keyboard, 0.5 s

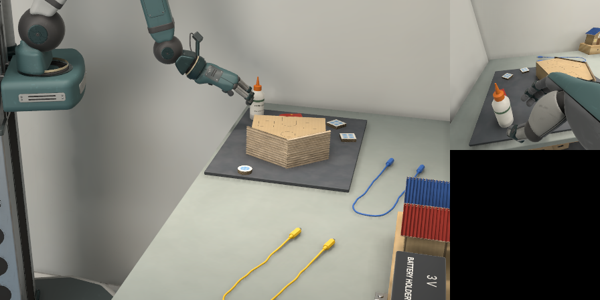R 46 673 1912, 45 72 53, 76 0 -65, 52, tips 15 14 125, 21 80 125, 4 80 125. Base. Camera 762, 0 40 92, 100 -1 0

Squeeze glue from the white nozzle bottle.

> d35 f17 w16 i7 e2 l7
